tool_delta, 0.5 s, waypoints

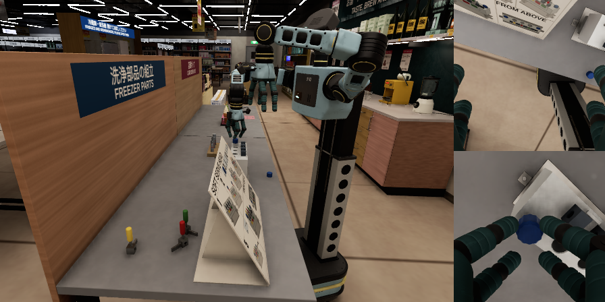R 49 367 1247, 0 100 0, 61 0 -79, 17, tips 18 -17 131, 19 16 131, -19 16 131, -19 -16 131. L 121 148 877, 0 100 0, -26 0 96, 111, tips 19 63 132, 19 -64 131, -19 -64 131, -19 64 131. Base. Camera 1375, 1 34 94, 100 -2 0

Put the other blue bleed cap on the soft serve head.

R500500493499499397507t500496500i500503500m500504500r500496500 L446577601501500464457t500477500i500522500m500522500r500478500 B500500500
